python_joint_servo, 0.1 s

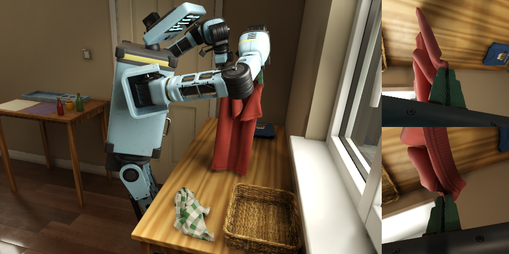R joints 112 33 -69 93 93 -101 86, 496 -141 1261, 26 16 -95, 38 89 25, 2. L joints 135 -3 -89 88 109 -100 64, 358 -68 1263, 27 16 -95, 39 88 26, 3. Torso joints 507. Base. Camera 3 -1285 1508, 15 92 -37, 99 -15 3
right.servo_j([1.950, 0.573, -1.209, 1.626, 1.616, -1.763, 1.502])
right.gripper.move(0.002)
left.servo_j([2.359, -0.050, -1.548, 1.534, 1.910, -1.751, 1.125])
left.gripper.move(0.003)
torso.move(0.507)
base.move(0.000, 0.000, 0.000)

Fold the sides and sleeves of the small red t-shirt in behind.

right.servo_j([1.957, 0.569, -1.220, 1.595, 1.614, -1.790, 1.470])
right.gripper.move(0.000)
left.servo_j([2.344, -0.061, -1.540, 1.500, 1.906, -1.737, 1.112])
left.gripper.move(0.000)
